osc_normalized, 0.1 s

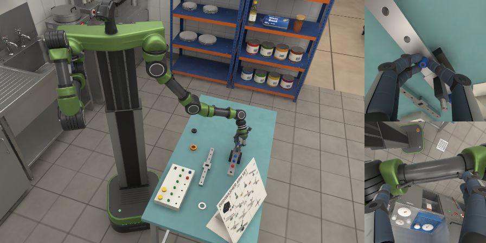R 253 -205 1658, 0 0 -100, 100 0 0, 126, tips 0 -75 146, 12 74 147, -12 74 147. L 174 780 944, -1 -3 -100, 94 35 -2, 8, tips 0 12 144, 12 -15 147, -12 -13 146. Base. Camera 1488 93 2451, -72 15 -68, 17 98 3

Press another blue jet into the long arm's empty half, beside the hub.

[0.001, 0.007, 0.001, 0.000, 0.000, 0.000, -1.00, 0.000, 0.000, 0.000, 0.000, 0.000, 0.000, 0.000, 0.000, 0.000, 0.001, 0.004, -0.004, 0.000, 0.000, 0.000, 1.00, 0.000, 0.000, 0.000, 0.000, 0.000, 0.000, 0.000, 0.000, 0.000, 0.000, 0.000, 0.000]
